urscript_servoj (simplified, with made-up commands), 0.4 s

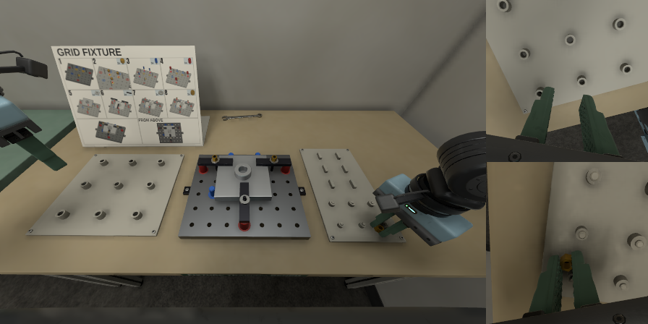R joints 138 76 -106 139 93 -87 -50, 349 -312 16, -1 0 -100, 93 37 -1, 12. L joints 138 71 -82 114 105 -109 16, 425 365 159, 0 0 -100, -51 -86 0, 29. Torso joints 342. Base. Head 0 48. Camera 214 0 384, 67 0 -74, 0 -100 0
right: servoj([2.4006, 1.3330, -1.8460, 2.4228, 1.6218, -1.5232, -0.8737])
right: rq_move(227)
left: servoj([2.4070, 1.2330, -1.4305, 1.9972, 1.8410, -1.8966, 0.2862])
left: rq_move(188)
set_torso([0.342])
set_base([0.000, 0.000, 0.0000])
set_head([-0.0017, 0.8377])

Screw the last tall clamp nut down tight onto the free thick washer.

right: servoj([2.5137, 1.3152, -1.7537, 2.4001, 1.7902, -1.6349, -1.0243])
right: rq_move(255)
left: servoj([2.4083, 1.2328, -1.4297, 1.9964, 1.8417, -1.8979, 0.2859])
set_base([0.000, 0.000, 0.0001])
set_head([-0.0046, 0.8374])
